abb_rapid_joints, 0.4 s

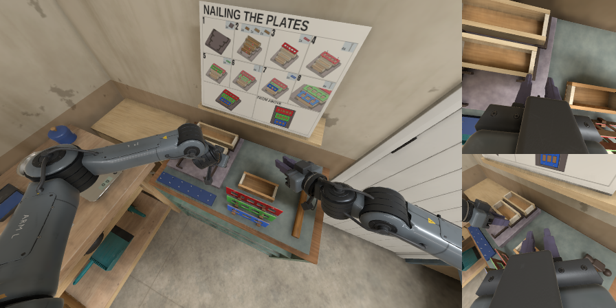R joints 79 65 -93 130 -21 -33 95, 523 -132 237, 72 48 -50, 55 -83 0, 22. L joints 80 33 -90 100 -64 -31 133, 573 96 123, 48 -14 -87, -28 -96 0, 30. Torso joints 388. Base. Head 8 58. Camera 228 10 727, 53 7 -85, 14 -99 0
T_ROB_R: MoveAbsJ [79.4,65.1,-93.0,130.3,-21.5,-32.5,95.3], vmax, fine, tool0;
T_ROB_R: g_MoveTo 21.5;
T_ROB_L: MoveAbsJ [80.2,33.2,-90.0,100.4,-64.5,-31.0,132.9], vmax, fine, tool0;
T_ROB_L: g_MoveTo 29.6;
Set_torso [387.7];
Set_base [0.0,0.0,0.0];
Set_head [8.0,57.9];

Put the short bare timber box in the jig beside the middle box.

T_ROB_R: MoveAbsJ [79.2,65.0,-93.1,130.2,-21.1,-32.6,95.0], vmax, fine, tool0;
T_ROB_L: MoveAbsJ [80.3,20.1,-90.4,98.5,-73.7,-32.0,146.7], vmax, fine, tool0;
Set_torso [389.1];
